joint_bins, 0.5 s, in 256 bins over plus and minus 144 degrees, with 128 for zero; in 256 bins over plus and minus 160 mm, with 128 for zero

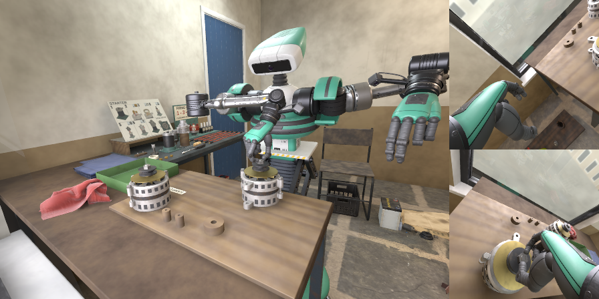R joints 100 10 -88 112 61 -110 118, 401 65 145, -2 2 -100, 93 -37 -2, 8, tips 17 30 107, 18 63 108, 7 44 63, -10 42 57, -22 41 52. L joints 75 113 -55 122 104 -59 0, 400 418 221, 1 0 -100, -98 22 -1, 68, tips 15 -5 124, 24 -88 125, 6 -88 125, -10 -40 66, -21 -39 59. Torso joints 224. Base. Camera 1018 361 371, -79 -56 -25, -57 82 -5

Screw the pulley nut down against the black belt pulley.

129 128 127 128 129 129 128 30 127 124 129 127 134 130 128 128 128 128 128 128 128 128 128 128 128 128 128 128 128 128 180 128 128 128 128 128 128 128 128 128 128 128 128 128 128 128 128 128 128 128
